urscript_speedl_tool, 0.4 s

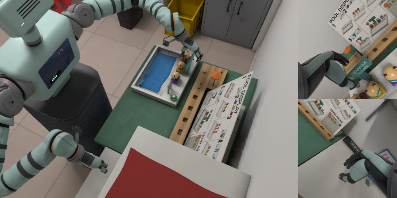R -248 905 244, 0 100 0, 90 0 -44, 24, tips 12 21 104, 18 58 105, 4 58 105. L 141 901 753, 3 100 1, -90 2 44, 60, tips 12 -3 105, 18 -75 105, 3 -75 105. Base. Camera 1056, -6 86 51, 100 6 0

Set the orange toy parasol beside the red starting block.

speedl(in_tool([0.000, -0.001, 0.000, 0.00, 0.00, 0.00]), a=5) # right
rq_move(176) # right
set_thumb([0.000, 0.000, 0.000]) # right
set_index([0.000, 0.000, 0.000]) # right
set_middle([0.000, 0.000, 0.000]) # right
speedl(in_tool([0.011, -0.094, -0.111, 0.00, 0.02, 0.26]), a=5) # left
rq_move(66) # left
set_thumb([0.000, 0.000, 0.000]) # left
set_index([0.000, 0.000, 0.000]) # left
set_middle([0.000, 0.000, 0.000]) # left
set_base([0.000, 0.000, 0.000])
